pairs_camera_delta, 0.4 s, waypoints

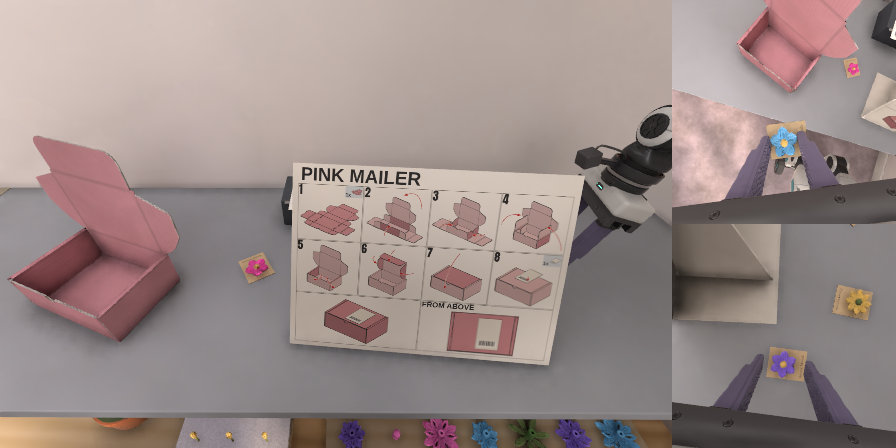R 429 53 612, -20 72 66, 19 -64 75, 62. L -397 63 245, 8 62 78, 89 -39 22, 41. Base. Camera 499, 0 -76 -65

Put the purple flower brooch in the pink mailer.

R: position x=+1 y=+29 z=+27 rotation rx=+0.5 ry=-1.5 rz=-1.3 | L: position x=+0 y=+0 z=+0 grip=-2
